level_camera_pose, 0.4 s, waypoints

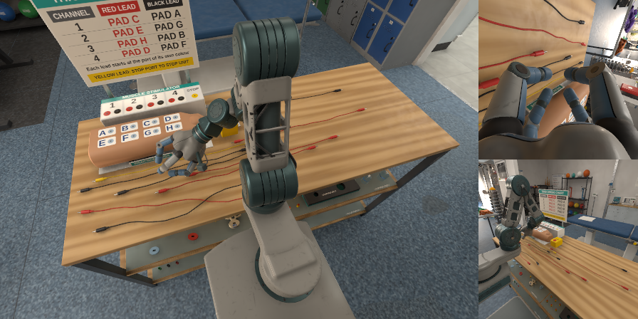R -234 603 385, -74 63 -24, -66 -57 49, 35, tips 0 -27 157, 27 0 157, 0 27 157, -27 0 158. Base. Head -18 56. Camera 1526, 0 83 56, 100 0 0
R442651346426563476434443549035t500500500i500500500m500500500r500500500 B500500500 E500500

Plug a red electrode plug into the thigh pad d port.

R440663345425560474436444553035
